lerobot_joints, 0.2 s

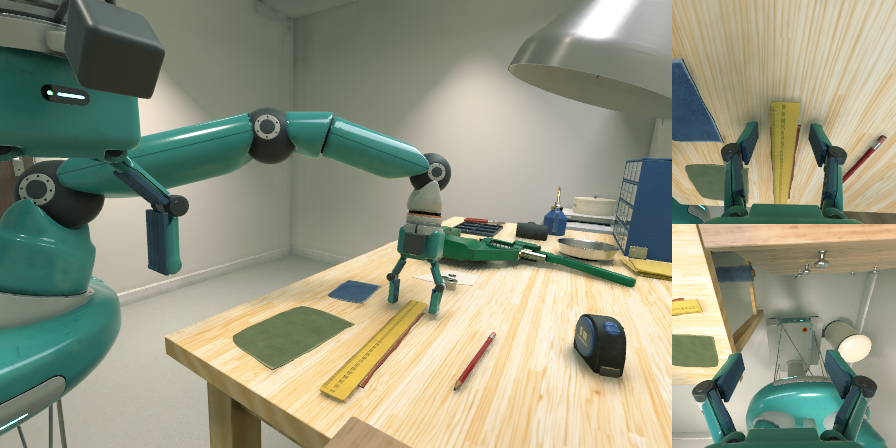R joints -39 46 70 -16 77 44, 479 83 985, 0 0 -100, 0 -100 0, 96. L joints 40 52 43 -8 77 -126, 503 570 819, 1 -16 -99, 100 5 0, 65. Torso joints 483. Camera 711 20 1068, -56 80 -19, 82 58 3
{"right_j1.pos": -38.9, "right_j2.pos": 46.5, "right_j3.pos": 70.3, "right_j4.pos": -15.9, "right_j5.pos": 76.6, "right_j6.pos": 44.4, "right_grip.pos": 100, "left_j1.pos": 39.8, "left_j2.pos": 52.3, "left_j3.pos": 43.1, "left_j4.pos": -8.4, "left_j5.pos": 77.3, "left_j6.pos": -125.6, "left_grip.pos": 67, "t1.pos": 482.6}

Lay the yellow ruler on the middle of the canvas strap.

{"right_j1.pos": -38.9, "right_j2.pos": 46.4, "right_j3.pos": 70.4, "right_j4.pos": -15.9, "right_j5.pos": 76.6, "right_j6.pos": 44.4, "right_grip.pos": 100, "left_j1.pos": 39.6, "left_j2.pos": 51.6, "left_j3.pos": 43.0, "left_j4.pos": -8.4, "left_j5.pos": 78.1, "left_j6.pos": -125.5, "left_grip.pos": 67, "t1.pos": 482.7}
